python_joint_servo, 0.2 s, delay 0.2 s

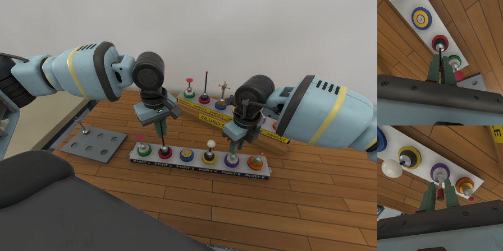R joints 112 8 -94 81 -89 87 -165, 501 14 111, 0 -1 -100, 85 -53 1, 19. L joints 117 55 -94 117 94 -89 -62, 434 252 148, -1 -1 -100, -84 55 0, 6. Torso joints 451. Base. Head 24 45. Camera 161 33 519, 65 29 -71, 41 -91 0
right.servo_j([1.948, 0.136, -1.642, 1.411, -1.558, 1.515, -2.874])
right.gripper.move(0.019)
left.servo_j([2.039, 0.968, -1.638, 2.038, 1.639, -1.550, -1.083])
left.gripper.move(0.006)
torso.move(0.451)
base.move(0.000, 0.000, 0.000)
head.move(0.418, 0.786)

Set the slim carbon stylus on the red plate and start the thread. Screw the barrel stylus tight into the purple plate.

right.servo_j([1.961, 0.134, -1.661, 1.408, -1.539, 1.499, -2.207])
right.gripper.move(0.000)
left.servo_j([2.037, 0.968, -1.641, 2.038, 1.631, -1.545, -1.942])
left.gripper.move(0.000)
